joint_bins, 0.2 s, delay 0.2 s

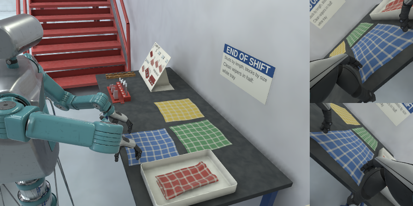R joints 90 28 -120 113 34 -68 107, 447 -100 37, -6 0 -100, 100 0 -6, 83, tips 15 -2 125, 21 96 126, 4 96 126. L joints 30 21 -45 111 8 -89 48, 462 110 37, -6 0 -100, -100 0 6, 83, tips 15 2 124, 22 -95 125, 4 -96 125. Torso joints 338. Base. Camera 267 -973 834, 30 82 -49, 94 -33 2

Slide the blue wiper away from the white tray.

126 127 128 126 126 129 128 220 128 128 128 128 128 128 128 128 128 127 128 128 126 127 131 128 219 128 128 128 128 128 128 128 128 128 128 128 128 128
